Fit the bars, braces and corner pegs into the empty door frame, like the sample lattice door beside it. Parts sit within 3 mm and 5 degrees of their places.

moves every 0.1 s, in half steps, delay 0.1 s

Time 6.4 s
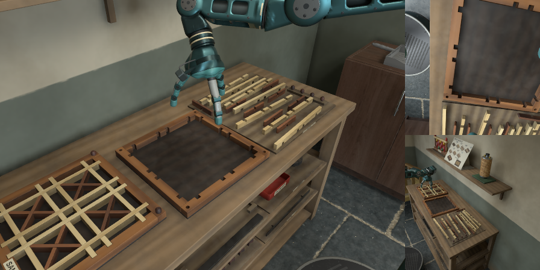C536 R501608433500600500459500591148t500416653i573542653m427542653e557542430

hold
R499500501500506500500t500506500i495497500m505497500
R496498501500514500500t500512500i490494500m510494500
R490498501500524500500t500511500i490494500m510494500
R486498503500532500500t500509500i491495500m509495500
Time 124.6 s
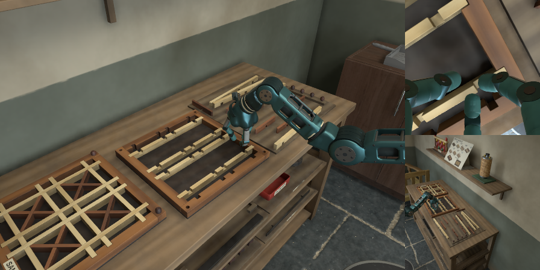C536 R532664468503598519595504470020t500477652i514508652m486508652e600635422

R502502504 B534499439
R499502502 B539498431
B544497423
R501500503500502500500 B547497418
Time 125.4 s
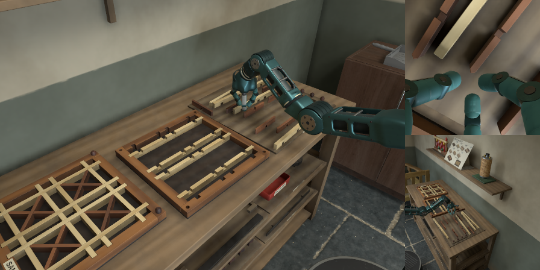C536 R543664528510598517576503435020t500477652i514508652m486508652e588635459

B548496421
R502500500 B545496426
B542496433
B537497441
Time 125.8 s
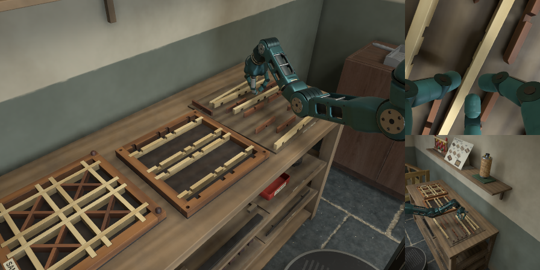C536 R560664559513598514559503420020t500477652i514508652m486508652e588635482

B531497453
R498498498 B524498464
B517498475
R498496496 B509499487
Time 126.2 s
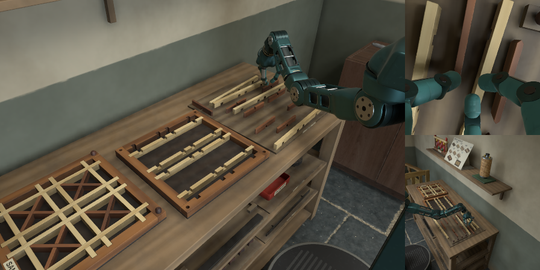C536 R575665578515598511546503411020t500477652i514508652m486508652e591635497

R497498496500498500500
hold
hold
hold
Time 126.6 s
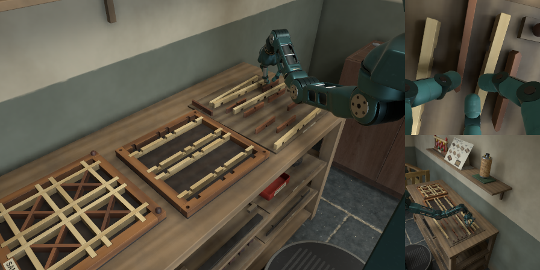C536 R576664580515598511545503411020t500477652i514508652m486508652e591635500

hold
hold
hold
hold
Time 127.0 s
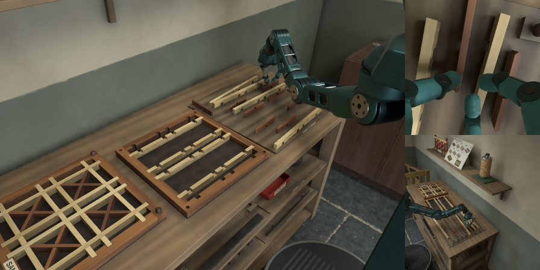C536 R576664580515598511545503411020t500477652i514508652m486508652e591635500

R486494502501494504500 B500500500
R468490504499488510500
R451494509498480516500
R441504510497474521500
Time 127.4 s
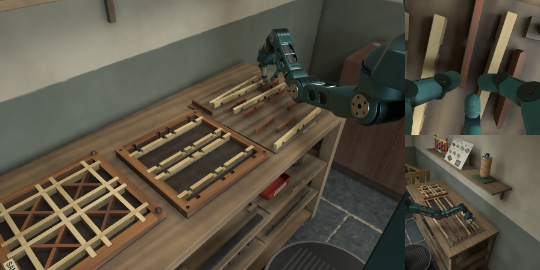C536 R574663581512599512549505413020t500477652i514508652m486508652e591634500

R443514510497474521500
R451518509499480518500
R465520507498486514500
R476518503499490508500
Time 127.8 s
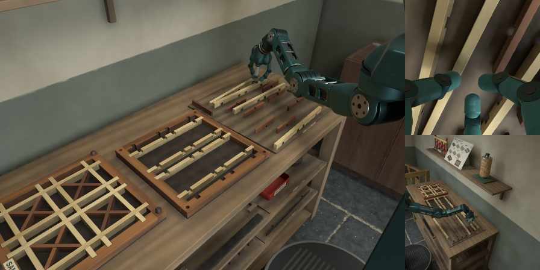C536 R562666583497599510562510422020t500477652i514508652m486508652e591629502

R488510502499494504500
R496504501500498502500
hold
hold
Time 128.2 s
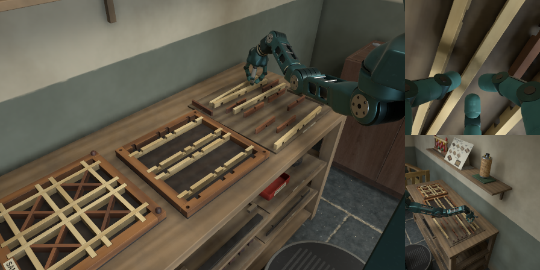C536 R558668583492599509565512425020t500477652i514508652m486508652e591627502

Rt500498500
Rt500497500
Rt500496500
hold
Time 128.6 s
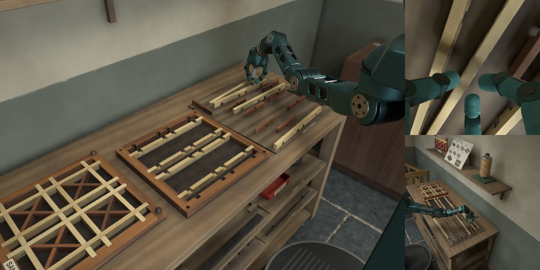C536 R558668583492599509565512425022t500475652i514508652m486508652e591628502

hold
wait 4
R500514498
R500526498
R500532498
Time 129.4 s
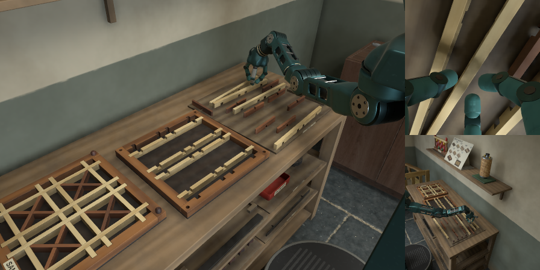C536 R558669583492599509565512425023t500472652i514508652m486508652e591628502

R498528500
R500524500
R500518498
hold
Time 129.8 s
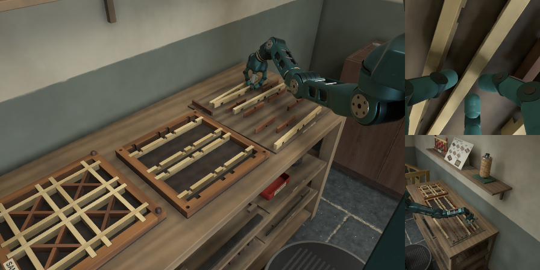C536 R558675583492599509565512425023t500472652i514508652m486508652e591631501

R500502500
hold
hold
Rt500505500i497499500m502499500
Rt500511500
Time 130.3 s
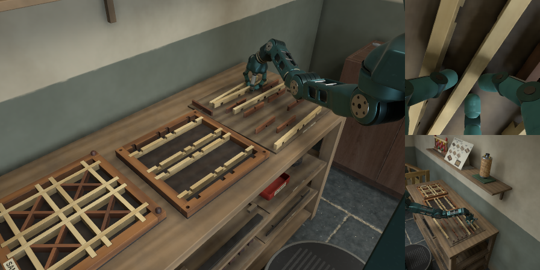C536 R558676583492599509565512425023t500472652i514508652m486508652e591631501

Rt500512500
Rt500502500i497498499m503498499
Rt500507495i486492492m514492492
Rt500516490i476486483m523487484
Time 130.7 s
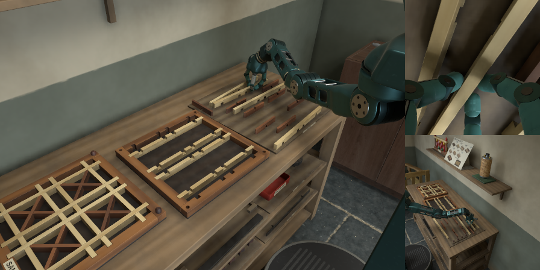C536 R558676583492599509565512425016t500480654i513507653m488507652e591631501

Rt500521488i475485481m525486481
Rt500523488i478487483m522487483
R500492500i478487483
R500482500
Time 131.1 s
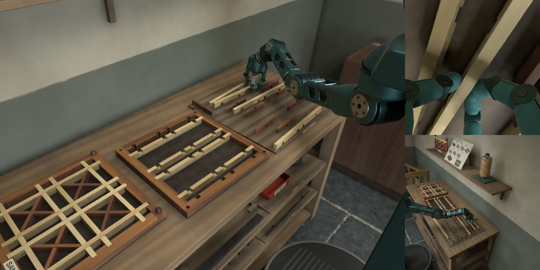C536 R558676583492599509565512425007t500478652i506503649m494503649e591631501

R500466500
R500456500
R500456500
R500464500
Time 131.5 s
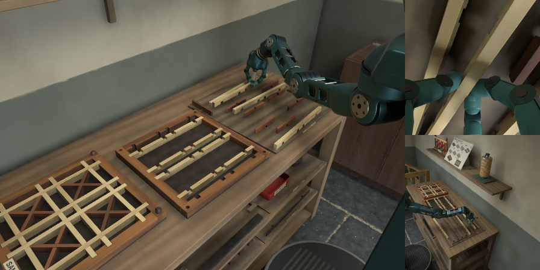C536 R558670583492599509565512425007t500478652i506503649m494503649e591629502

R500480498
hold
hold
hold
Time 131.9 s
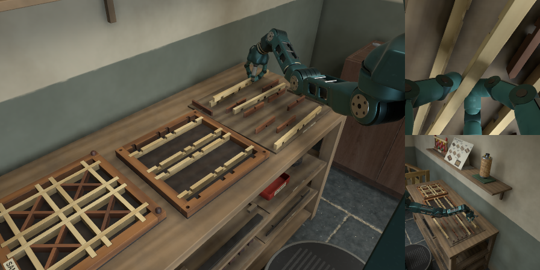C536 R558665583492599510565512425007t500478652i506503649m494503649e591627502

E508500
E530500
E563500
E597500
E623500
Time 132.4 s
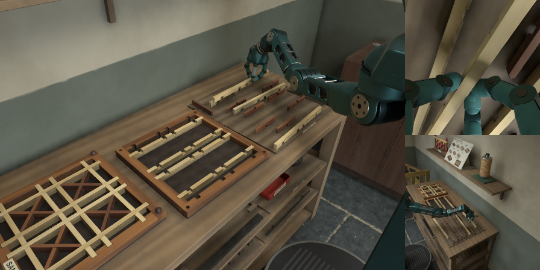C536 R558666583492599509565512425007t500478652i506503649m494503649e591627502

E636500
E631500
E612500
Ri479488482 E578500
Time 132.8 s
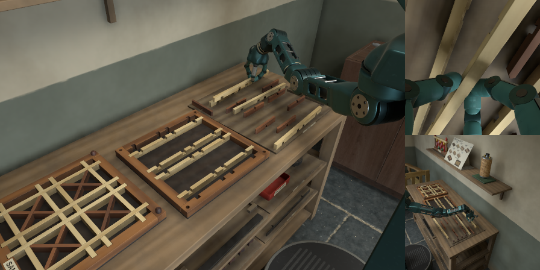C536 R558666583492599509565512425007t500478652i506503649m494503649e591627502

Rm520488482
Ri480488482
Rm520489483
Ri481489483m519489483
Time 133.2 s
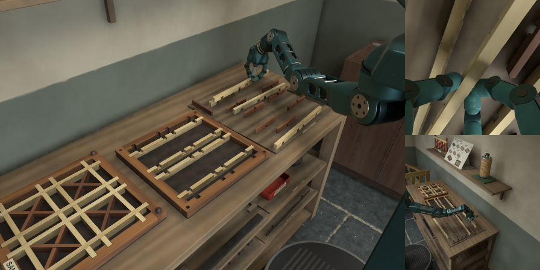C536 R558666583492599509565512425007t500478652i506503649m494503649e591627502

hold
Rm518489483
Ri482489483
R493496490499496501500i481489484
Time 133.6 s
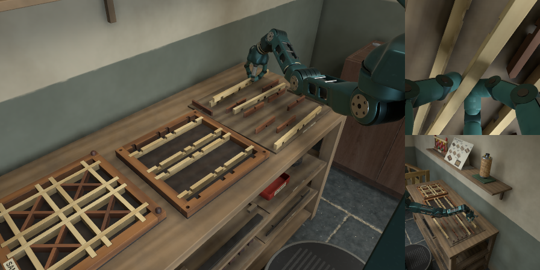C536 R558666583492599509565512425007t500478652i506503649m494503648e591627502

R480488475499488501500m519489485
R462484453499478499500i480489484
R446482429499468499500m520489485
R434484412497462500500i480488484
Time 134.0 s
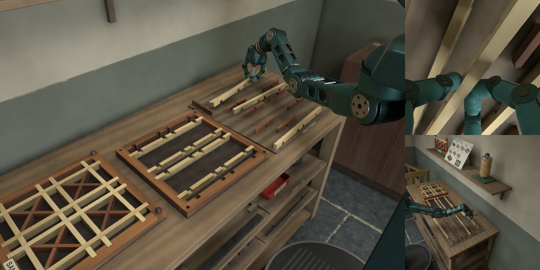C536 R554664578491599508571512430007t500478652i506503648m494503648e589630501

R433486408497462500500m520488485
R431490410496460499500i479488484
R430492408496460499500
R430494408496460499500m521488484
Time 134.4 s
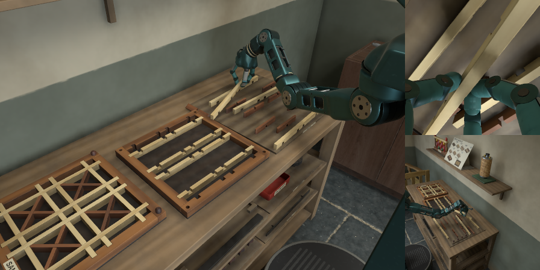C536 R540661559490599505587511452006t500478652i506503648m495503648e583639495

R430494408497460497500
R430496408497460497500i478487484
R431498410496460499500
R431500410496462499500
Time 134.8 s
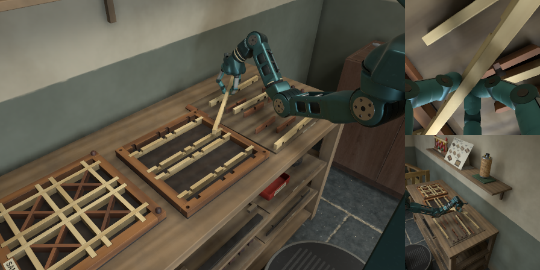C536 R526660540491600501597508479006t500478652i506503649m495503648e574642489

R431502410499462499500
R430502408499460499500
R431504410499460499500
R431506410497462497500
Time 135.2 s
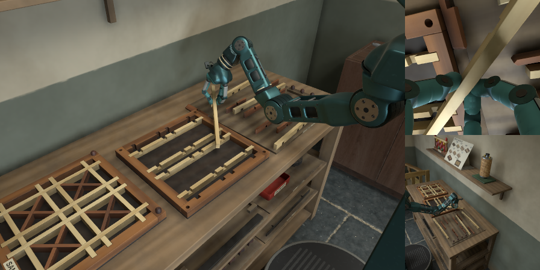C536 R511660521493600497599507507006t500478652i505503649m495503649e565644482

R430508411497462497500
R430508411499460499500
R431510410499460499500
R431512410499462499500
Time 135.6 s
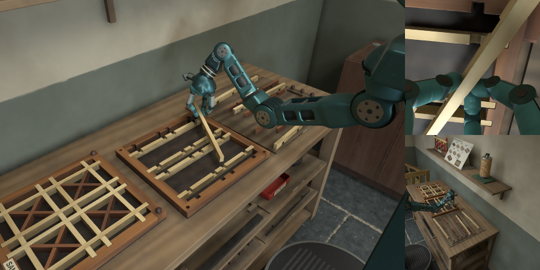C536 R497662502496600495593505535006t500478652i505503649m495503649e556643474

R431512410499462499500
R436514417499464499500i478487482
R447516430499470499500
R461514446500478500500
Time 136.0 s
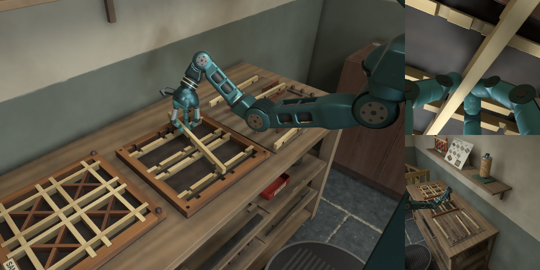C536 R483665483500600494580504559006t500478652i505503649m495503649e547639466

R472514462500484500500
R484510479500490500500
R494504492
hold
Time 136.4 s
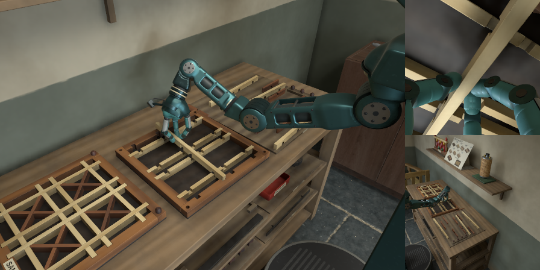C536 R477668475501600494572503569006t500478652i505503649m495503649e542636461

hold
R497506503493500493500
R496512504488500486500
R496508504491500489500
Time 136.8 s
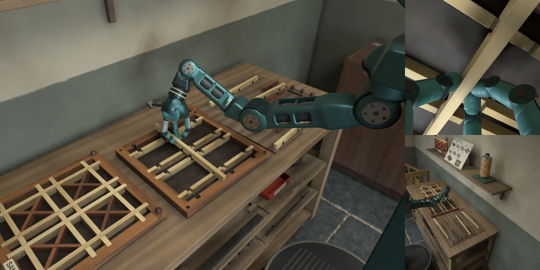C536 R476668474503600492572503569006t500478652i505503649m495503649e542634461

hold
hold
R503498500500500500500
hold
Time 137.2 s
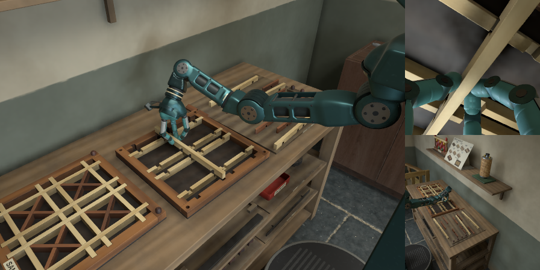C536 R476669475507599489572503569006t500478652i505503649m495503649e540629463

R500500500
R500502500501500499500
R500504500
R500506500
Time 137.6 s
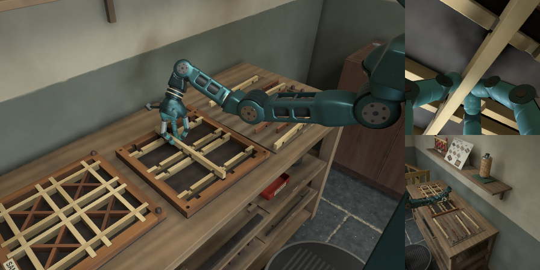C536 R476670475508599489572502569006t500478652i505503649m495503649e540629463

R500510500
R500512500
R500510500
hold
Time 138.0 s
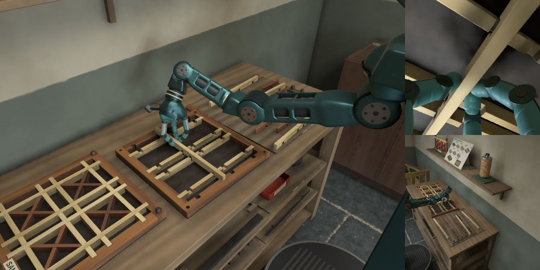C536 R476672475508599489572501569006t500478652i505503649m494503649e540630462

R500502500
hold
hold
R500498500
R500496500
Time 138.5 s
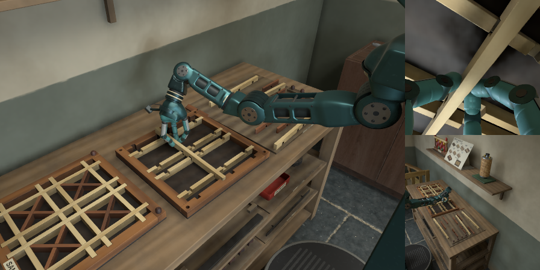C536 R476672475508599489572502569006t500478652i505503649m494503649e540630462

R500494500
R501496501
hold
R501504501
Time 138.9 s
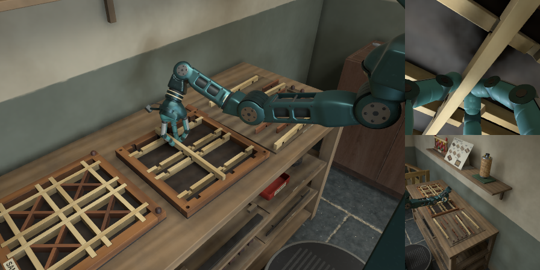C536 R476671475508599489572501569006t500478652i505503649m495503649e540630462

R500508500
R501512499
hold
R500508500
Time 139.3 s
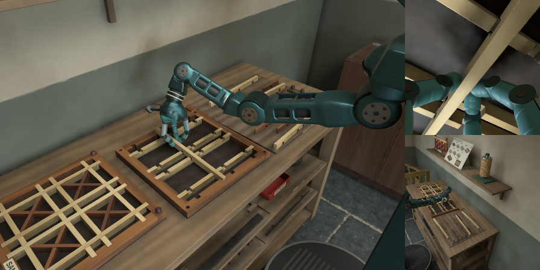C536 R476672475508599489572502569006t500478652i505503649m495503649e541630462

hold
hold
hold
hold
hold
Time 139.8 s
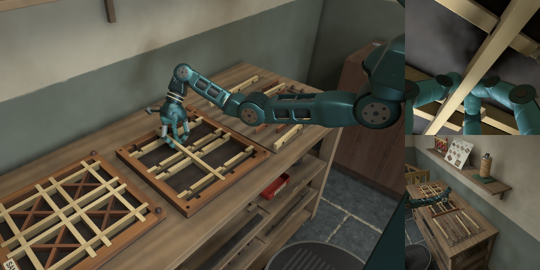C536 R476673475508599489572502569006t500478652i505503649m494503649e541631462

R501498501
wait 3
R501506501
R501514501
R501518501
R501514501
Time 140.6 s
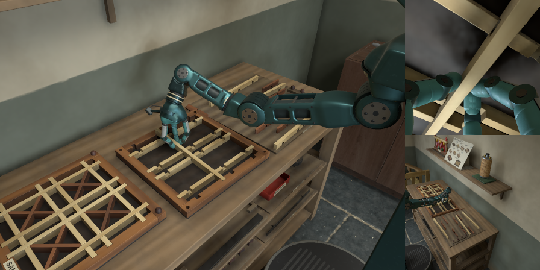C536 R476674475508599489572502569006t500478652i505503649m495503649e541631462

R501508501
hold
hold
hold
Rt500493500i508505503m492505504
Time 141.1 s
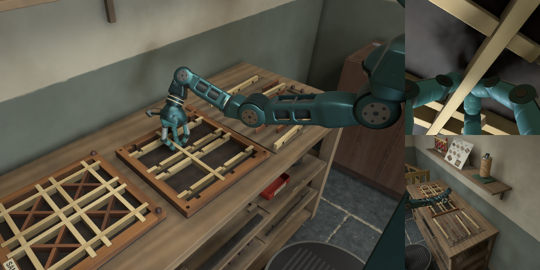C536 R476676475508599489572502569006t500478652i505503649m495503649e541632462

Rt500490500
Rt500488499
R500500500t500493500
Rt500501500
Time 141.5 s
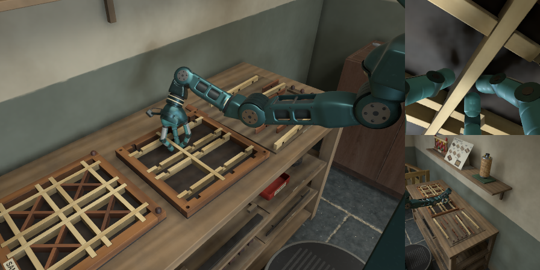C536 R477676475508599489572502569024t500468652i512507652m488507652e541632462

Rt500505501
Rt500505501
hold
hold
